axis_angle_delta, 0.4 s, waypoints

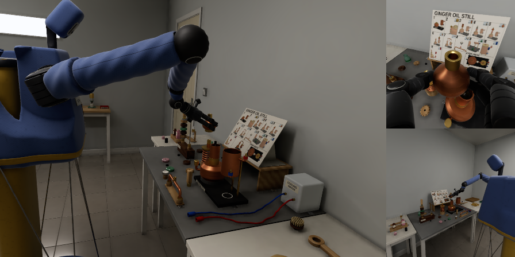R 834 -34 342, 82 22 -52, 26 -97 -1, 68, tips 0 -47 176, 15 45 178, -15 44 178. Base. Camera 252 -1334 656, 34 91 -23, 94 -34 7

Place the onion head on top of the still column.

position: 2.3 -5.3 -3.1; rotation: 0.06 -0.03 -1.00 3.9; gripper: 5.4; thumb: 0.0 2.9 -0.6; index: 0.0 -2.4 -0.4; middle: 0.0 -2.3 -0.4
base: 0.0 -0.1 0.0
